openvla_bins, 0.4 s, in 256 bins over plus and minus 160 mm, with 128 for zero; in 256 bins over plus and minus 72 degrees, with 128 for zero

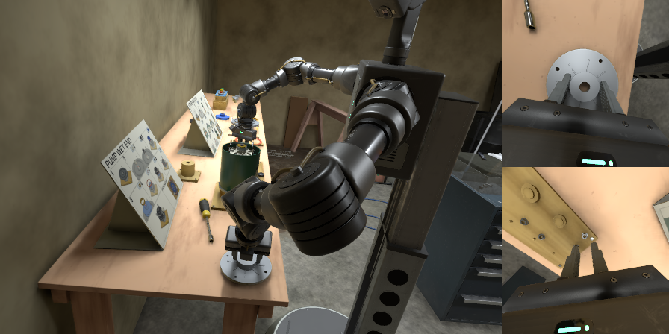R -41 -75 1516, -11 91 39, -86 -28 42, 22. L -11 246 837, -5 65 76, 99 13 -4, 52. Base. Camera 575, 10 -92 -39

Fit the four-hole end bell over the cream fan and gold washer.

128 127 128 128 128 128 51 119 69 134 130 112 121 97 128 128 128
